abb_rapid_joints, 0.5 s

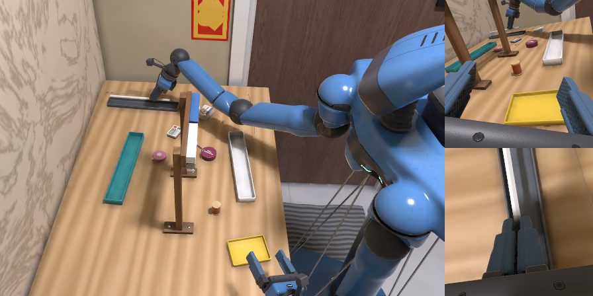R joints 45 61 55 17 -90 150, 641 -686 61, 49 -9 -87, -19 -98 -1, 7. L joints 34 -4 140 104 -104 113, 349 144 131, 24 -97 -1, -88 -22 -42, 94. Torso joints 432. Camera 603 723 1138, -13 -70 -70, -99 14 5
T_ROB_R: MoveAbsJ [44.9,60.9,54.7,16.6,-90.2,150.0], vmax, fine, tool0;
T_ROB_R: g_MoveTo 6.8;
T_ROB_L: MoveAbsJ [34.1,-3.9,139.9,104.2,-104.3,113.0], vmax, fine, tool0;
T_ROB_L: g_MoveTo 94.0;
Set_torso [431.5];

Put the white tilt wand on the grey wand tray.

T_ROB_R: MoveAbsJ [45.6,59.2,51.2,17.0,-84.9,147.7], vmax, fine, tool0;
T_ROB_R: g_MoveTo 0.3;
